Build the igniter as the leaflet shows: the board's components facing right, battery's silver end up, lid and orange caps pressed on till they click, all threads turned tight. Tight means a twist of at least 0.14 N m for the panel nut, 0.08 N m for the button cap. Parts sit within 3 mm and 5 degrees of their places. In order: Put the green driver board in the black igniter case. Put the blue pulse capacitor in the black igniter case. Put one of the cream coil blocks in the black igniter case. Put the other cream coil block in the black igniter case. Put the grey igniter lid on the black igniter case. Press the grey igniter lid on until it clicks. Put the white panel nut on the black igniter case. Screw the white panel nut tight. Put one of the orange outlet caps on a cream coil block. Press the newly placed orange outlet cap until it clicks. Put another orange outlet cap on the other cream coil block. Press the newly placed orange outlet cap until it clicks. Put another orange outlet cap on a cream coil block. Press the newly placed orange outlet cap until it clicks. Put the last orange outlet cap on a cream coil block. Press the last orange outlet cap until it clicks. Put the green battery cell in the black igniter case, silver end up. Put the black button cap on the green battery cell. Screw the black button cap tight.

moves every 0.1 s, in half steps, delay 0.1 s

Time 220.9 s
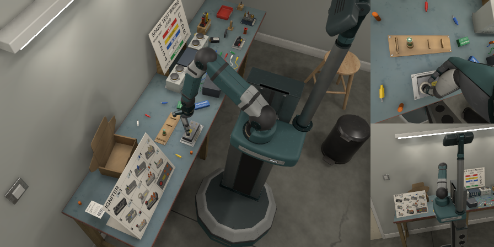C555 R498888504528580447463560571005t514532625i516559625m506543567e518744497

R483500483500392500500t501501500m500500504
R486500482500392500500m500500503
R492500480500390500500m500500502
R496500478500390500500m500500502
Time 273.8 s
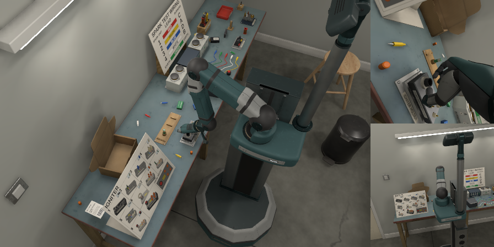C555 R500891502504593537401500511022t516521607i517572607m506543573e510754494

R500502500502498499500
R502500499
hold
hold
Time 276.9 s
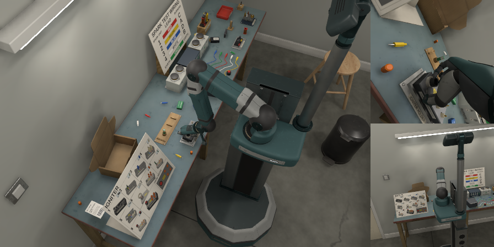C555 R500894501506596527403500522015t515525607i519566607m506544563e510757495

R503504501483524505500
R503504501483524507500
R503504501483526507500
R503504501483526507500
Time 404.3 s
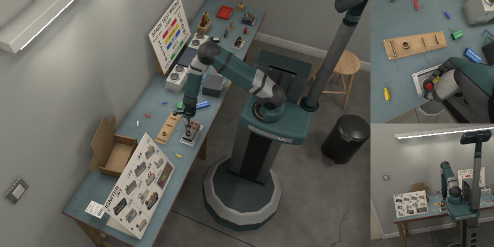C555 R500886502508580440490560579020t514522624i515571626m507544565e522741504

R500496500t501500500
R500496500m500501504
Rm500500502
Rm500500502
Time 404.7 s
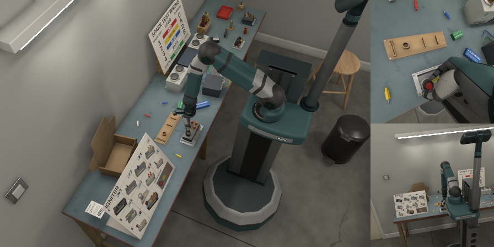C555 R500885502508580440490560579020t515522624i515572626m506543573e522740504

hold
R500500500500496500500
R498500501500478500500
R496500500500458500500
R492500497500434500500
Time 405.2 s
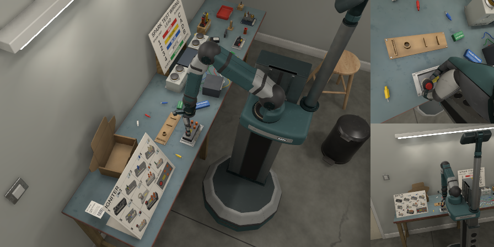C555 R500885502514580442481560578020t515522624i515572626m506543574e522740503

R489500494500416500500
R488500492500404500500
R489500489500396500500
R492498486500392500500
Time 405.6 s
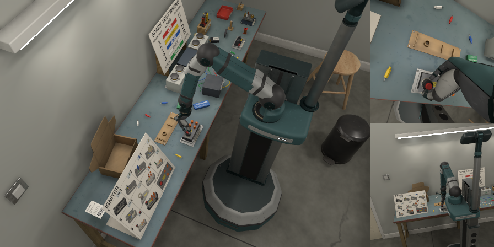C555 R499885501546580461439560551020t515522624i515572626m506543574e520742501

R494498485500390500500
R499500486500390500500
R501500487500390500500
R503500486500390500500
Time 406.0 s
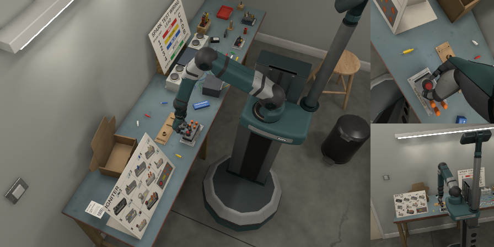C555 R498885500560580507421560491020t515522624i515572626m506543574e518743495

R507500486500390500500
R510500487500390500500
R512500491500392500500
R512500493500392500500
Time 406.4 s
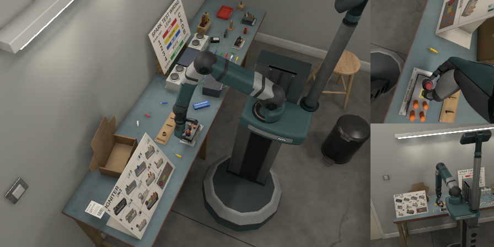C555 R499885499536580548452560436020t515522624i515572626m506543574e518742490

R514500497500390500500
R514500499500390500500
R515500500500390500500
R515500505500392500500
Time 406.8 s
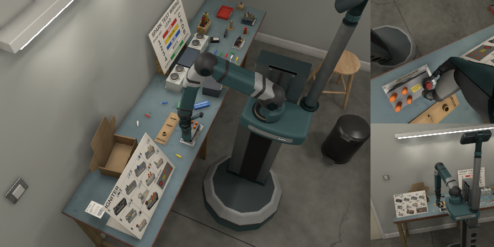C555 R500885498490580559513560421020t515522624i515572626m506543574e518740487

R514500507499394498500
R510500509499402498500
R507500508500416500500
R507502506500436500500
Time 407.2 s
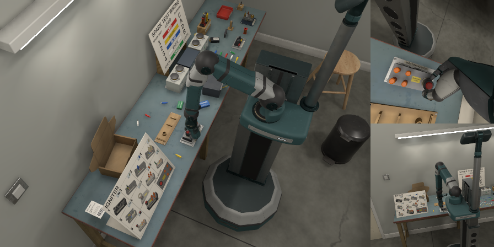C555 R501885499453580537563560451020t515522624i515572626m506543574e519739489

R502502506500456500500t500505500i500494500
R501502504500476500500
Rt500505500i500496500
Rt500499500i500497499
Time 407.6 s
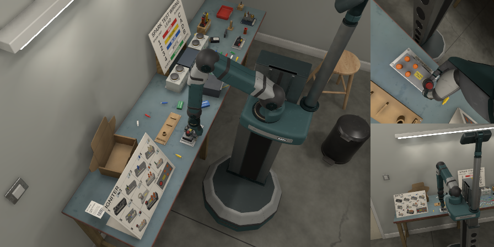C555 R502886499444580522574560471016t515525624i515569626m506543574e519739491

Rt500504499i501493498
Rt500508498i501489497m500500497
R499500498500504500500t500507498i501491498
R497500497500520500500t500508498i501490498m500500497
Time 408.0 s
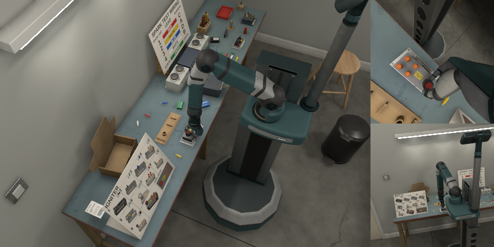C555 R502886499444580522574560470015t515526624i515568625m506543573e519739491

R496500495500542500500t501508498m500500497
R493500492501564502500t501509498i501489498m500500497
R490500491501582502500t502510498i502489497m500500497
R486500493500596500500
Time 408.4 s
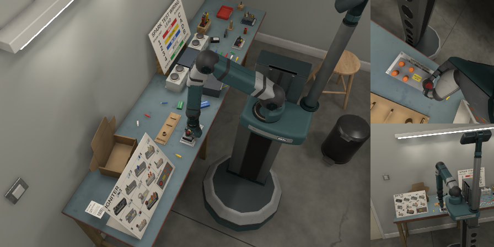C555 R501886499456580541559560446014t515526624i515567625m506543569e519739488

R485502495500604500500t501509498i501490498m500500497
R484502498501608502500
R485500500501608502500
R484502502500608500500m500501498
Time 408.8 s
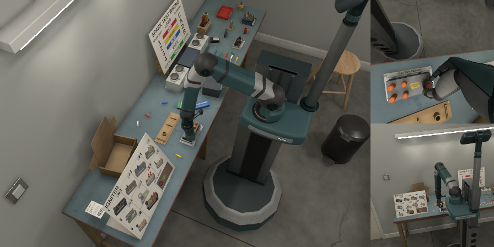C555 R500886498496580560506560420014t515526624i515567626m506543566e518741487

R485502506500608500500
R487502510501608502500
R487502511501608502500
R490500513500608500500
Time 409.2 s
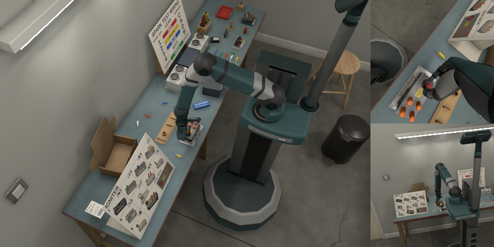C555 R499886499540580545447560440014t515526624i515566625m506544564e517743491

R493500514500608500500
R496502517500608500500
R500502515500608500500
R503500514500608500500t502511498i501492498m500501499
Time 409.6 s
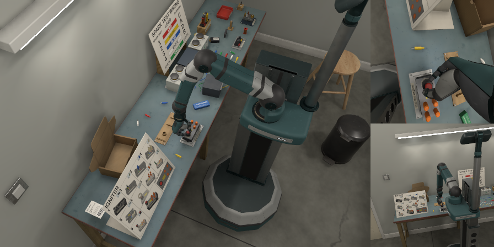C555 R498886500560580503420560496014t515525624i515565625m506544564e518743497

R506500515500608500500
R510502513500608500500
R511502511500606500500
R512502508500598500500
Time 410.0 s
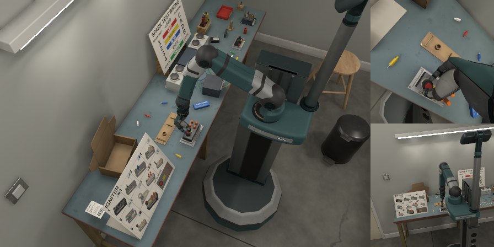C555 R499886501544580459442560555015t515526624i515565625m506545563e520742502

R510502504500588500500
R509500501500572500500
R508500499500554500500t502508498i501495499
R504502500499530498500t501502500i500498500
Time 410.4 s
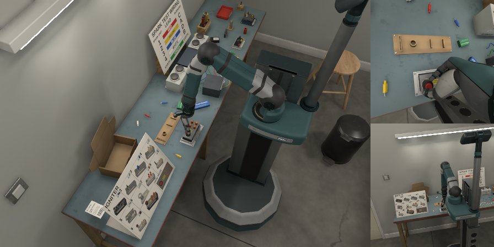C555 R500886502513580441482560578015t514526624i515566625m506545563e522741504

R502502499499510498500t500498500i500501500
Rt501497500i500503500
Rt501496500i500505500
Ri500503500
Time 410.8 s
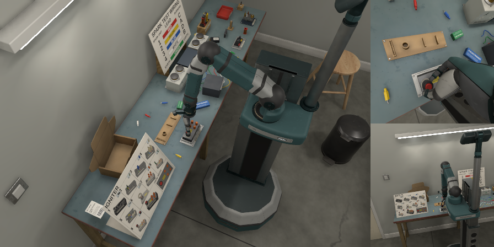C555 R500886502508580440490560579018t515523625i516567625m506545563e522741504

R500500500500500500500t500499500i500502500
hold
Ri500501500m500500501
R500496500m500499505
Rt500501500m500498507
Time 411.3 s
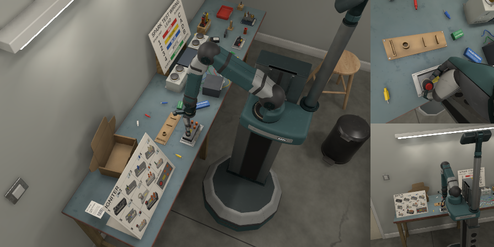C555 R500886502508580440490560579021t515521625i516571625m506545565e522741504

R500496500m500498508
Rm500500506
hold
hold
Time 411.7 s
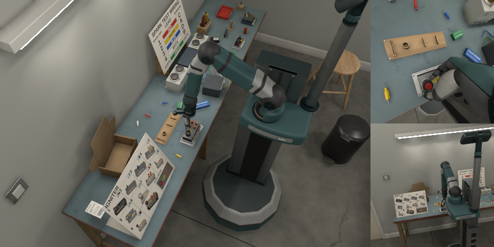C555 R500885502508580440490560579020t515522625i516571626m506544573e522740504

R497500499500480500500m500500501
R495500498500456500500m500500501
R490500496500432500500
R489500494500416500500
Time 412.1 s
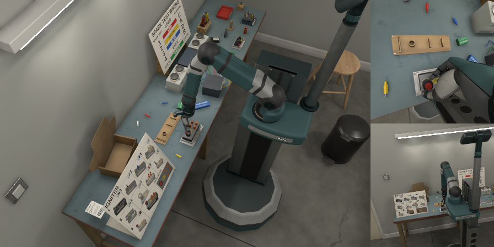C555 R499885501525580445467560573020t515522625i516571626m506544574e521741503

R488500492500402500500
R489500489500394500500
R493500488500392500500
R495500487500392500500
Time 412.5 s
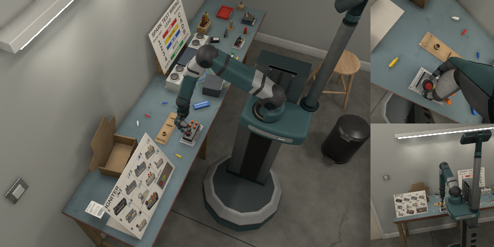C555 R498885501556580477426560530020t515522625i516571626m506544574e519742499

R499500486500390500500
R500500485500390500500
R505500485500390500500
R507500486500392500500
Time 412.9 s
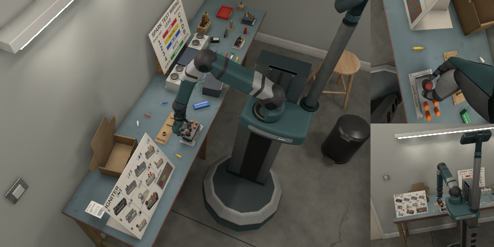C555 R498885499555580525427560467020t515522625i516571626m506544574e518743494

R510500487500392500500
R512500491500390500500
R512500493500390500500
R514498497500390500500
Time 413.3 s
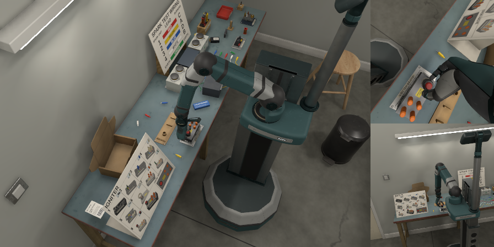C555 R499886498520580557473560425020t515522625i516571626m506544574e518741489

R514500499500390500500
R516500502500390500500
R515500505500392500500i499500500
R514500507500394500500
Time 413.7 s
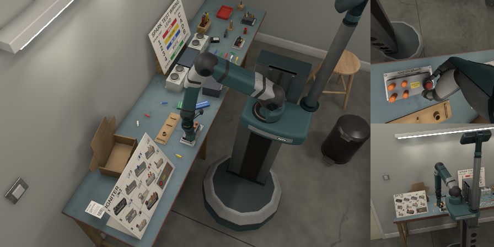C555 R501885499472580554536560429020t515522625i515571626m506544574e519740487

R510500509499404498500
R507500508500416500500
R505502507500436500500
R502502506500454500500t500506500i500494500
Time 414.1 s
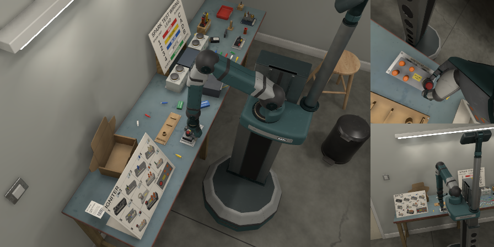C555 R501886499447580528570560463021t515522625i515571626m506544574e519739490

R501502504500476500500i500499500
Rt500506500
R500500500500500500500t500501499i501497499
Rt500504499i501492499m500500499
Rt500508498i501488498m500500497
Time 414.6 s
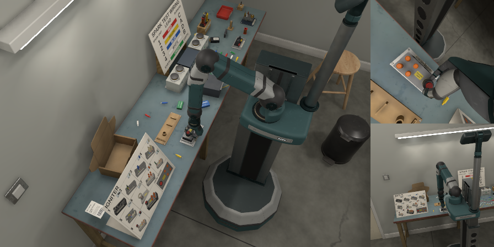C555 R502886499444580522574560471015t515526624i515569625m506544574e519739491

R499500498500504500500t501511497i502487497
R497500497500520500500m500500497
R494500496500542500500t501511497m500500497
R493502492500564500500i501489497m500500497
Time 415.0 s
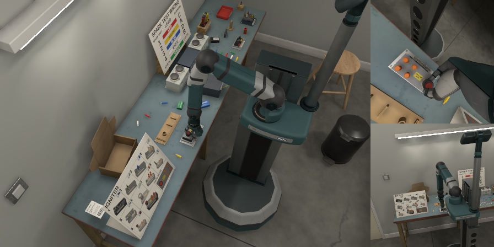C555 R502886499449580530569560460014t515527624i516568625m507544570e519739490

R490502491501582502500m500500497
R486502493501596502500t502508499i500493499m500500497
R484502493501604502500
R483502496501608502500
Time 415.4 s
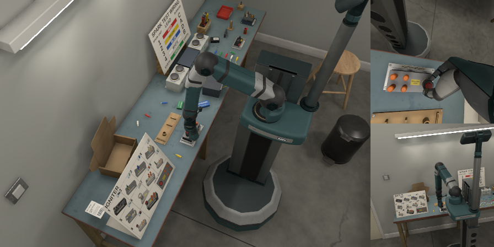C555 R501886498478580556529560426014t515526624i516566625m507544566e518740487

R481502501500610500500
R483502505500610500500
R483502507501610502500
R485502510501608502500
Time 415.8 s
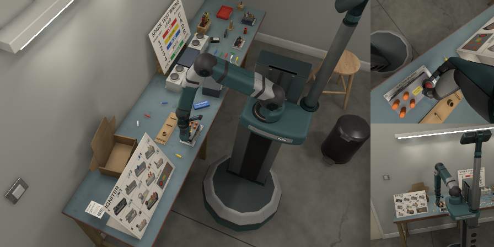C555 R499886498525580555467560427014t516526625i516566625m507544566e517742489

R488504513500608500500
R491504514500610500500
R493502516501610502500i500496499m500500501
R496502517501608502500
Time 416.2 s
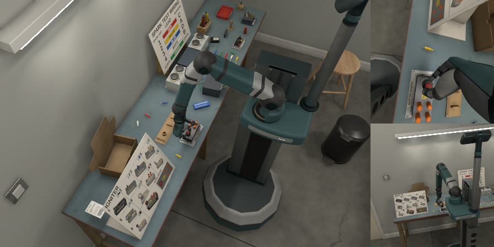C555 R498886499557580520425560473014t516526625i516565625m507544566e518743494

R500502515500608500500
R504502516500610500500
R506502515500610500500
R510502513500608500500t502510498i500495499
